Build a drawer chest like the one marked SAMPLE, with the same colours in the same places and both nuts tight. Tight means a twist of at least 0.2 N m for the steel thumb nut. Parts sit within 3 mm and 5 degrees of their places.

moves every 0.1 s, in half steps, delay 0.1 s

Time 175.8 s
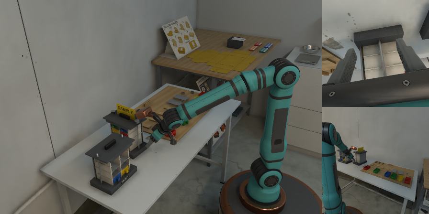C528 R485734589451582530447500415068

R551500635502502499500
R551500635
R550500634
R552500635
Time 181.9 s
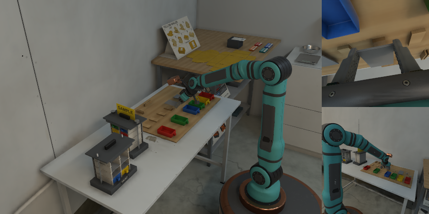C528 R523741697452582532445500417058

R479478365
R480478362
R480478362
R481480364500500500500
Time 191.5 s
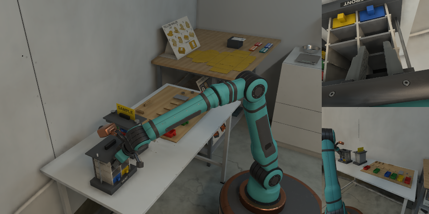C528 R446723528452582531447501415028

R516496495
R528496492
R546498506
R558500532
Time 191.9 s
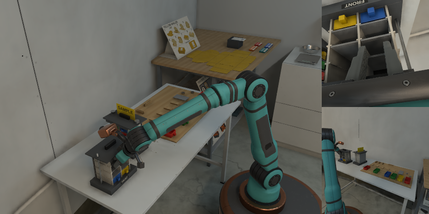C528 R449723527452582531447501415028

R568504571
R572506599498500501540
R573506617
R571506625
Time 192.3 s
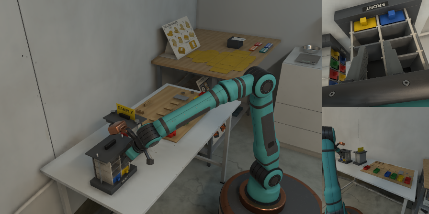C528 R460724539451582531447500415040

R570506626
R566506628
R566506629
R564504630
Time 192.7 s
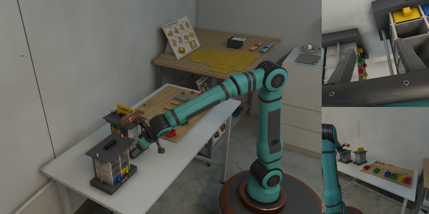C528 R471726560451582530447500415068

R564504630
R563502631
R564502632
R562500631
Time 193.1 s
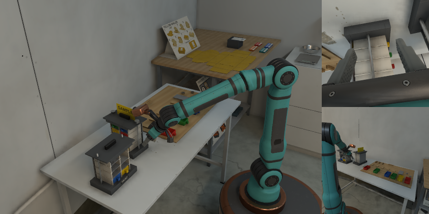C528 R482727583451582530447499415068

R562500631
R561498632
R559498633
R559500633
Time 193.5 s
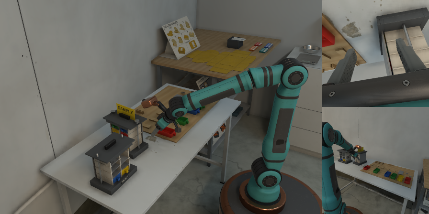C528 R492727605451582530447499415068

R556500632
R556500632
R555502633502502499500
R553504634
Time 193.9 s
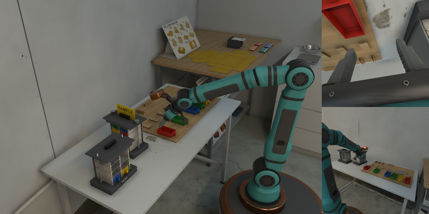C528 R502728628451582529447499415068

R553504634
R552506635
R552506635
R552508635
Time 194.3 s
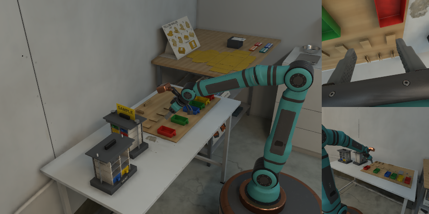C528 R511729651451582530447499415068

R552510635
R550510636
R550510636
R550512636
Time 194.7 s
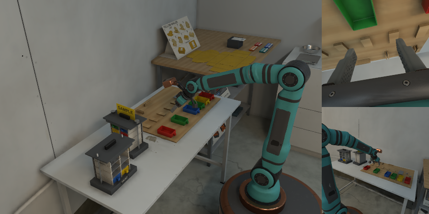C528 R519731674451582530447499415068

R549514634
R549514634
R549514634
R549514634
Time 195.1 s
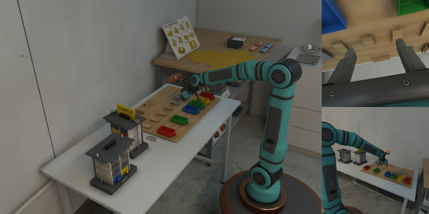C528 R528734697451582530447499415068

R549516634502502499500
R548516636
R547518634
R547520629
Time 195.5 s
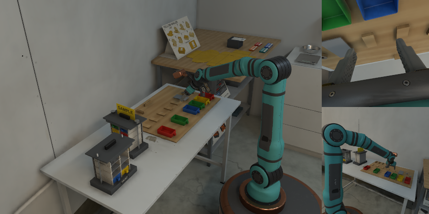C528 R536737721452582530446500416068

R539522613
R529524590
R515528557
R505530530
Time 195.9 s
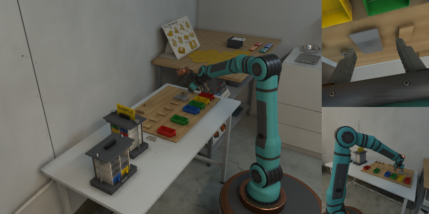C528 R542741740452582530446500416068

R499522510
hold
hold
hold
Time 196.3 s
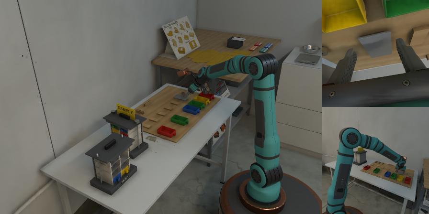C528 R542745742452582531446500416068

hold
hold
R501498497
R500498496
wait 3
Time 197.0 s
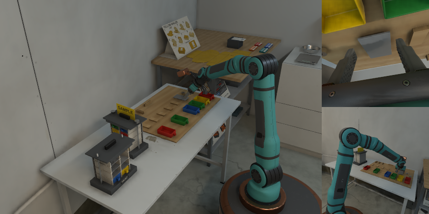C528 R542745742452582531446500416068

R497510499
R494524502
R491536504501500502500
R491536504
R494526502
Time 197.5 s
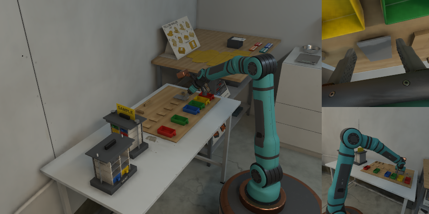C528 R541750743452582531446500416068

hold
hold
R502496499
R502496499500500500481
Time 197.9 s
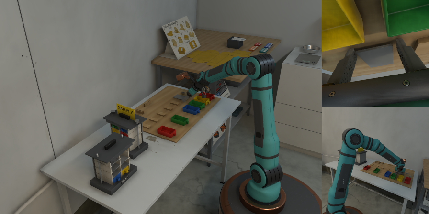C528 R540753743451582531446500416068

hold
hold
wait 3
R502484496
R500472488
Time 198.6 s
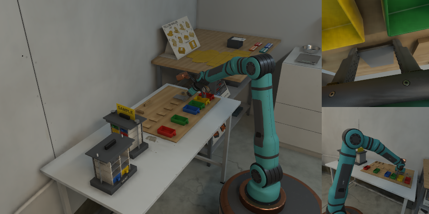C528 R540753743451582531446500416058

R494460466
R489458438
R483460407
R479462383500498500500
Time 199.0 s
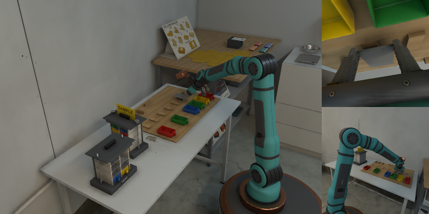C528 R539747737452582531446500416058

R475466369
R476470366
R475474364498498501500
R475476364
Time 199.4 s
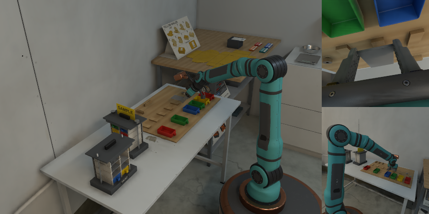C528 R534741715452582531447501415058

R475476364
R476476364500498500500
R476476364
R478476363500496500500
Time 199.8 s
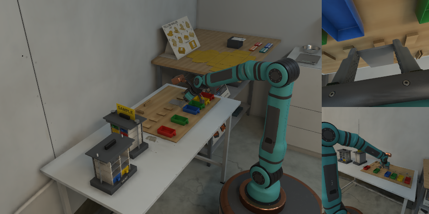C528 R530738692451582531447501415058

R478478363
R478480361
R478480361498498501500
R481482362
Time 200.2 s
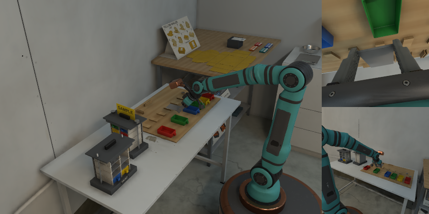C528 R526735668451582530448501414058

R480482363498498501500
R476486363
R470486364498496501500
R465486365
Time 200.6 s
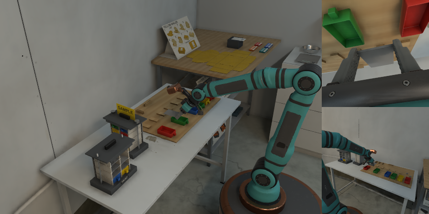C528 R522732645451582530449501414058

R462484366
R459484367
R457482367
R457484367498496501500
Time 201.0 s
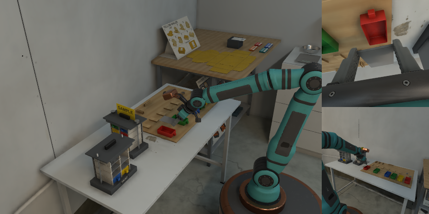C528 R515730622450582530450501414058

R457482367
R458482367
R456482366497498499500
R456484366
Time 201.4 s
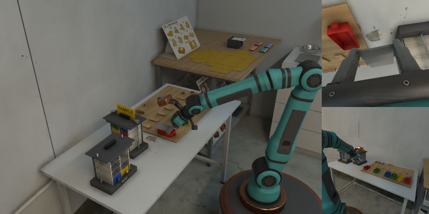C528 R508727600450581529451500413058

R455484367497498499500
R456484369
R455482367500496500500
R455482367
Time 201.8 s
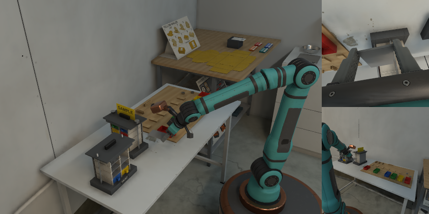C528 R501725577450582528451500413058

R454482368
R451482369
R450484370497498499500
R450484370
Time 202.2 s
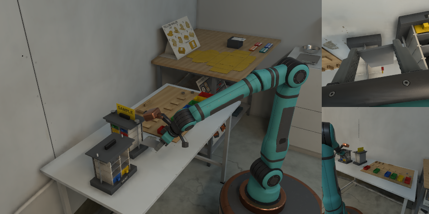C528 R493722554450582528452501412058

R448484376498496501500
R447482385
R450486411
R456490442
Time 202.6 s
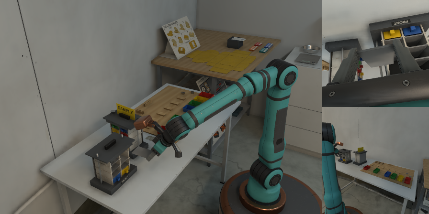C528 R484719533449582527454500411058

R460494480
R465494502
R477496512
hold
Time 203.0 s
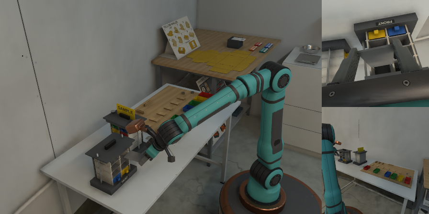C528 R476719529449582526454500411058

hold
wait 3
R502496504
R503496505
hold
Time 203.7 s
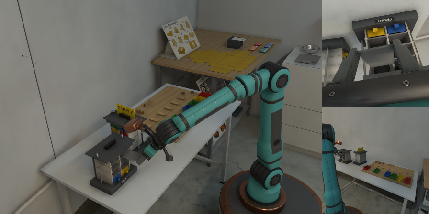C528 R476718530449582526454500411058

R502498504
hold
hold
R494498505
R489498510
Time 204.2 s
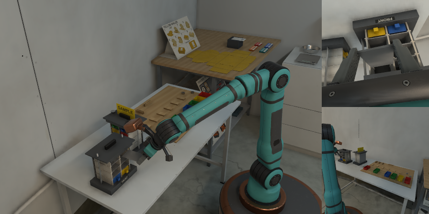C528 R475718530449582526454500411058

R490498512
R497498511
R497496511500500500500
R494496510
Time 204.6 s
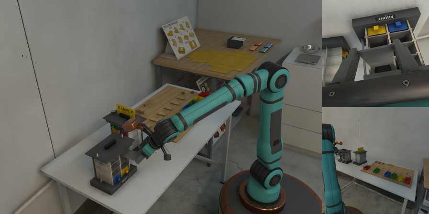C528 R474719532449582526454500411058

R493496508
hold
hold
hold
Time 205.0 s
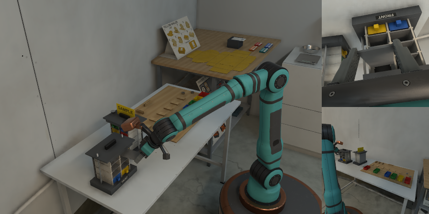C528 R473719533449582526454500411058

R490498503500506500500
R478500505501512502500
R464502512501514502500
R452504520501512502500
R442504532
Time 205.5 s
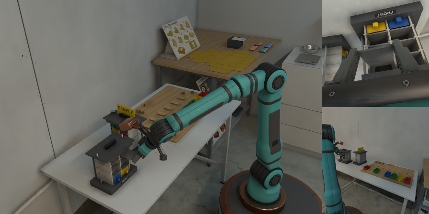C528 R468719534450582530449500414058

R435508539
R443510538
R457512529
R477506517
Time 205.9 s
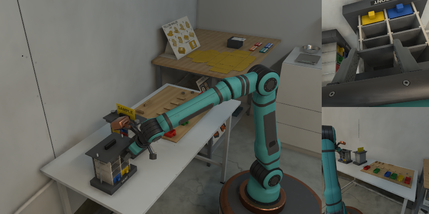C528 R458721540451582530447500415058

R493502507500500500510
R499498503500500500508
hold
hold
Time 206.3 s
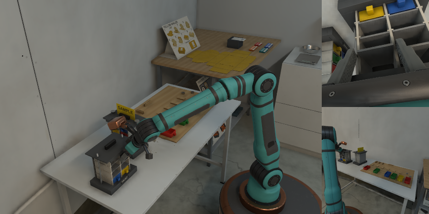C528 R456722541451582531447500415066

hold
hold
R514500496
R524502490
R533504484
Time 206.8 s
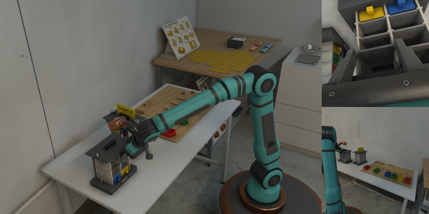C528 R457722540451582531447500415066

R532504483
R523502488
hold
hold
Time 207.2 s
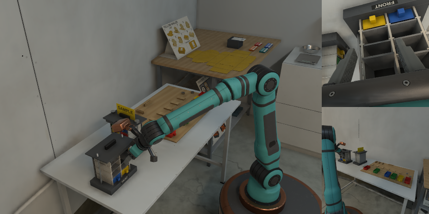C528 R461723538451581531447500415066

hold
R501496502498500501462
hold
hold
hold
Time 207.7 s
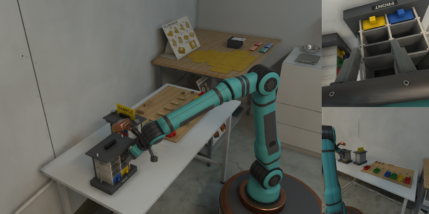C528 R461723538451582530447500415030

R503498501
hold
R496498505
R484496512
R474496519
R467496523
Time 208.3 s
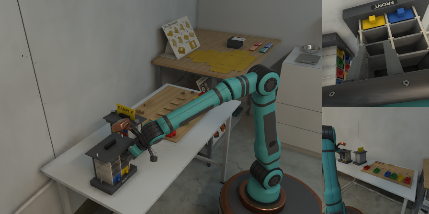C528 R459723539451582530447499415028

R472496520
hold
hold
hold
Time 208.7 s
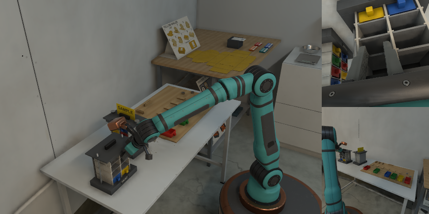C528 R455723541451582530447499415028

hold
R501498502
R508498497
R519498493
R536498497
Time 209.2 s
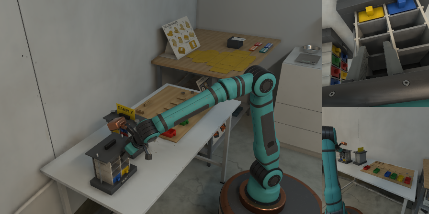C528 R456723541451582530447499415028

R549502514
R560506543
R572510573501500502500
R578514595501500502504
